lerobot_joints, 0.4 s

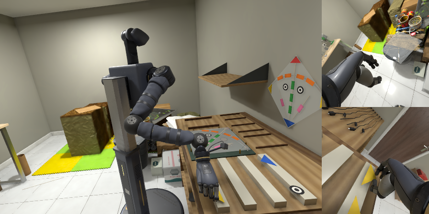R joints -57 -1 64 107 9 -73 88, -151 -597 887, -4 -3 -100, -75 -65 5, 5, tips 18 32 107, 18 61 108, 7 43 70, -10 41 62, -21 39 57. L joints 69 77 -83 123 53 -108 134, 399 436 1066, 0 0 -100, 0 -100 0, 33, tips 15 -23 125, 24 -71 126, 6 -71 125, -10 -40 66, -21 -39 59. Torso joints 841. Base. Camera -640 -823 1427, 71 65 -27, 65 -76 -11
{"right_j1.pos": -57.3, "right_j2.pos": -1.2, "right_j3.pos": 63.5, "right_j4.pos": 107.2, "right_j5.pos": 8.9, "right_j6.pos": -72.7, "right_j7.pos": 88.2, "right_grip.pos": 5, "right_thumb_x.pos": 17.6, "right_thumb_y.pos": 31.9, "right_thumb_z.pos": 106.8, "right_index_x.pos": 18.1, "right_index_y.pos": 60.9, "right_index_z.pos": 108.0, "right_middle_x.pos": 6.6, "right_middle_y.pos": 43.1, "right_middle_z.pos": 70.3, "right_ring_x.pos": -10.1, "right_ring_y.pos": 40.5, "right_ring_z.pos": 62.4, "right_little_x.pos": -21.2, "right_little_y.pos": 39.3, "right_little_z.pos": 56.5, "left_j1.pos": 69.2, "left_j2.pos": 76.8, "left_j3.pos": -83.1, "left_j4.pos": 122.5, "left_j5.pos": 52.8, "left_j6.pos": -108.0, "left_j7.pos": 134.2, "left_grip.pos": 34, "left_thumb_x.pos": 14.5, "left_thumb_y.pos": -23.0, "left_thumb_z.pos": 124.6, "left_index_x.pos": 23.8, "left_index_y.pos": -70.5, "left_index_z.pos": 125.7, "left_middle_x.pos": 6.5, "left_middle_y.pos": -70.6, "left_middle_z.pos": 125.3, "left_ring_x.pos": -9.7, "left_ring_y.pos": -40.1, "left_ring_z.pos": 66.4, "left_little_x.pos": -21.0, "left_little_y.pos": -39.4, "left_little_z.pos": 59.2, "t1.pos": 841.2, "forward.pos": 0.0, "left.pos": 0.0, "turn_left.pos": 0.0}

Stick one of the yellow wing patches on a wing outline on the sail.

{"right_j1.pos": -64.3, "right_j2.pos": -1.5, "right_j3.pos": 60.8, "right_j4.pos": 113.7, "right_j5.pos": 13.4, "right_j6.pos": -63.6, "right_j7.pos": 80.0, "right_grip.pos": 5, "right_thumb_x.pos": 17.6, "right_thumb_y.pos": 32.5, "right_thumb_z.pos": 105.4, "right_index_x.pos": 18.2, "right_index_y.pos": 60.6, "right_index_z.pos": 107.3, "right_middle_x.pos": 6.6, "right_middle_y.pos": 43.1, "right_middle_z.pos": 72.7, "right_ring_x.pos": -10.1, "right_ring_y.pos": 40.5, "right_ring_z.pos": 64.4, "right_little_x.pos": -21.4, "right_little_y.pos": 39.1, "right_little_z.pos": 57.5, "left_j1.pos": 69.0, "left_j2.pos": 76.7, "left_j3.pos": -83.2, "left_j4.pos": 122.5, "left_j5.pos": 52.6, "left_j6.pos": -107.9, "left_j7.pos": 134.4, "left_grip.pos": 34, "left_thumb_x.pos": 14.7, "left_thumb_y.pos": -23.1, "left_thumb_z.pos": 124.6, "left_index_x.pos": 23.9, "left_index_y.pos": -70.5, "left_index_z.pos": 125.7, "left_middle_x.pos": 6.5, "left_middle_y.pos": -70.2, "left_middle_z.pos": 125.4, "left_ring_x.pos": -9.8, "left_ring_y.pos": -40.0, "left_ring_z.pos": 66.1, "left_little_x.pos": -20.8, "left_little_y.pos": -39.3, "left_little_z.pos": 59.2, "t1.pos": 842.4, "forward.pos": 0.0, "left.pos": 0.0, "turn_left.pos": 0.0}
